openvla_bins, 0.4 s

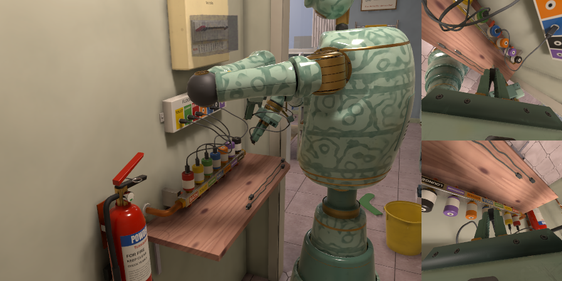R 172 -12 1379, -52 85 12, 31 32 -89, 12. L 135 -95 1266, -12 73 67, -2 -68 74, 12. Base. Camera 615, -4 -95 -31

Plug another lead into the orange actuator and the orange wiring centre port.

71 122 157 112 144 177 0 70 116 159 176 141 176 0 128 128 128
